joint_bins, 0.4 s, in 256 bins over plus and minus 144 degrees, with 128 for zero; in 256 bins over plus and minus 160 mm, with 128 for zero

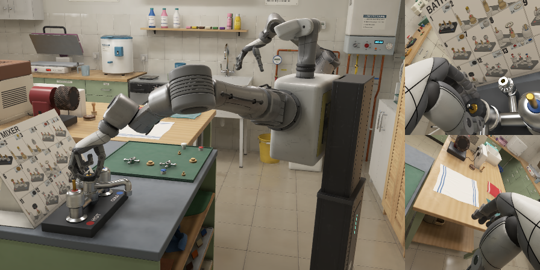R joints 27 98 16 111 -84 93 -150, 445 -400 1238, 0 0 -100, 100 0 0, 104, tips 9 -10 133, 25 112 135, 7 113 135, -11 113 131. L joints 86 106 -106 125 52 -63 97, 530 567 997, -1 0 -100, -70 -71 0, 27, tips 15 -28 134, 25 -71 135, 6 -73 135, -11 -45 61. Torso joints 697. Base. Camera -351 1360 1464, 49 -82 -28, -86 -52 2

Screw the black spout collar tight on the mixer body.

128 128 128 128 128 128 128 255 128 128 128 128 128 128 128 128 128 128 128 128 127 132 130 123 147 151 80 31 128 128 128 128 128 128 128 128 128 128 126 127 128 128 128 128
